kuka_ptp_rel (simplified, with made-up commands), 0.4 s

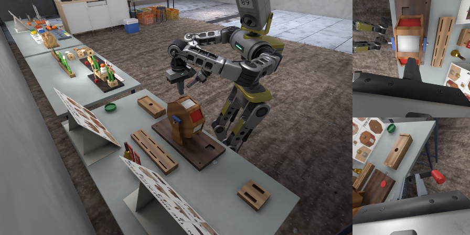R joints 82 22 -115 133 25 -103 -39, 380 -78 152, 75 -9 -66, -32 -92 -24, 23. L joints 100 43 -83 72 98 -108 -42, 510 275 326, -9 -5 -99, 95 28 -10, 0. Torso joints 443. Base. Camera 662 1037 800, -13 -77 -63, -98 17 -1

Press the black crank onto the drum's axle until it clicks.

R: PTP_REL {A1 3.27, A2 -21.47, A3 -8.91, A4 -6.69, A5 -5.72, A6 -6.79, A7 -11.94}
R: GRIP(0.0)
L: PTP_REL {A1 -2.75, A2 -10.42, A3 -0.76, A4 -29.85, A5 -5.80, A6 1.28, A7 -50.43}
L: GRIP(0.3)
